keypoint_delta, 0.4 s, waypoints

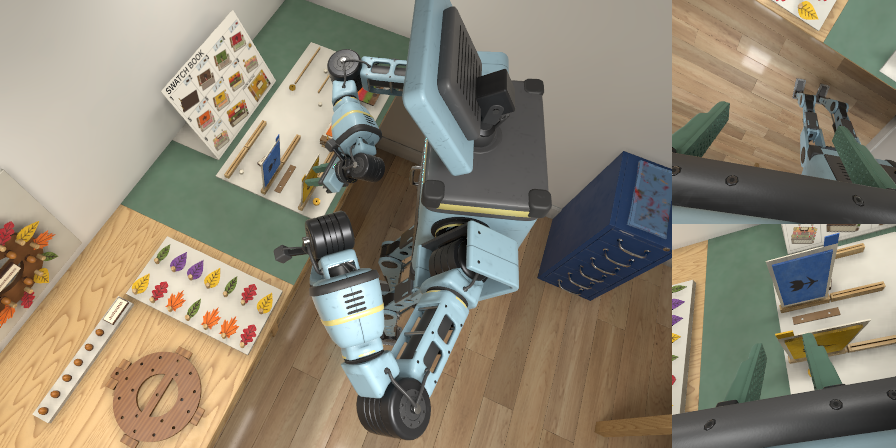R 1 1098 713, -66 69 30, 42 0 91, 40. L 31 891 327, 0 100 0, 16 0 99, 110. Base. Camera 2120, 5 89 45, 100 -6 0

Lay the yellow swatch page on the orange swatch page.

R497533503477468510477468510 L500500500 B500500500
